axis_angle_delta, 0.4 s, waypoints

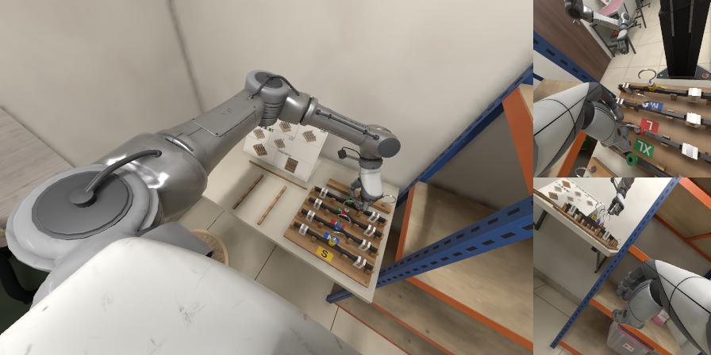R 98 -330 812, 49 5 -87, 87 7 50, 26, tips 15 30 134, 25 71 135, 6 72 136, -11 72 131. L 585 -33 1028, 11 12 -99, 66 73 16, 6, tips 17 -34 122, 18 -67 124, 7 -47 80, -11 -43 71. Base. Head 33 51. Camera 118 39 1592, 53 35 -78, 55 -84 0

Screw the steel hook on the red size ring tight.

right position: 0.0 0.0 0.0; gripper: 2.6; thumb: 0.0 0.0 0.0
left position: 0.0 0.3 0.0; rotation: -0.02 -0.01 1.00 45.2; thumb: 0.0 0.0 0.0; index: 0.0 0.0 0.0; middle: 0.0 0.0 0.0; ring: 0.0 0.0 0.0
base: 0.0 0.0 0.0
